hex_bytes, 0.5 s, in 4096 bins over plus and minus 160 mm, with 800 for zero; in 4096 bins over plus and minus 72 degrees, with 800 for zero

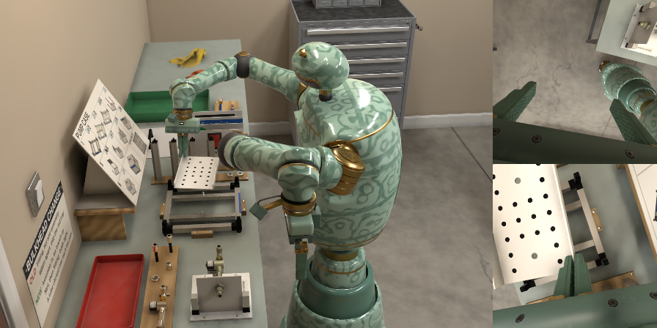R -243 992 1698, -4 94 -33, -100 -2 7, 2. L 85 801 939, 0 100 0, -5 0 100, 110. Base. Camera 1187, -1 52 85, 100 3 0

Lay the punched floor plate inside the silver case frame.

822849C268397FA78CFEF800800800800800800000800800800
